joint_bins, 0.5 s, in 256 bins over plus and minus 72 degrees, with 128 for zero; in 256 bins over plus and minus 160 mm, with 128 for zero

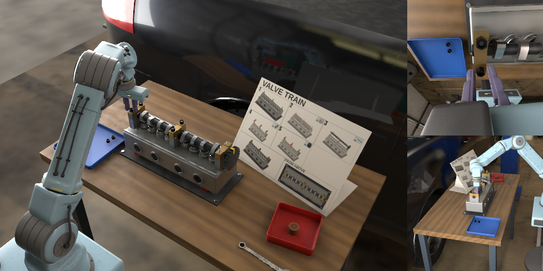R joints -3 37 31 87 -41 72 8, 575 212 192, 0 0 -100, 18 -98 0, 21. Torso joints 492. Base. Camera -224 -666 1030, 63 44 -64, 57 -82 0

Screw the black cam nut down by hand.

141 131 148 132 113 131 35 75 129 128 128 128
